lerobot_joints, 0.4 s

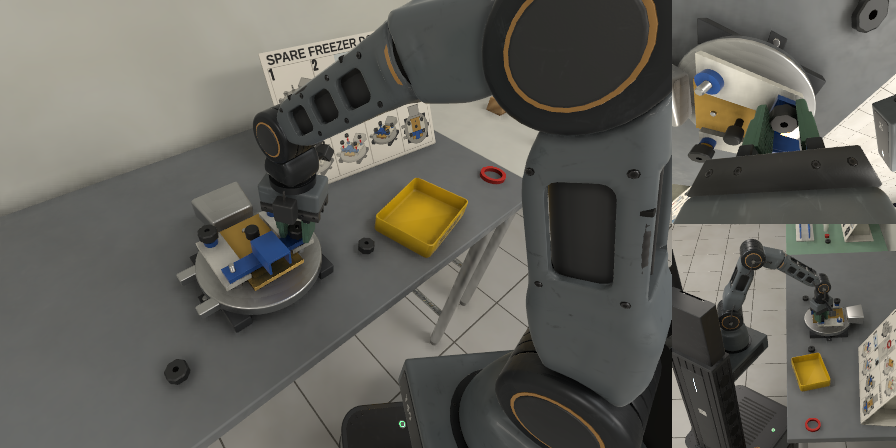R joints 49 17 112 0 51 -117, 332 -309 98, 0 0 -100, -93 36 0, 30. Torso joints 456. Base. Camera 311 108 529, -8 -70 -71, -100 9 2
{"j1.pos": 48.6, "j2.pos": 16.9, "j3.pos": 111.9, "j4.pos": -0.1, "j5.pos": 51.0, "j6.pos": -117.4, "grip.pos": 32, "t1.pos": 455.9, "forward.pos": 0.0, "left.pos": 0.0, "turn_left.pos": 0.0}

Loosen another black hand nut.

{"j1.pos": 48.7, "j2.pos": 16.6, "j3.pos": 111.9, "j4.pos": 0.1, "j5.pos": 51.1, "j6.pos": -117.6, "grip.pos": 48, "t1.pos": 456.1, "forward.pos": 0.1, "left.pos": 0.0, "turn_left.pos": 0.0}
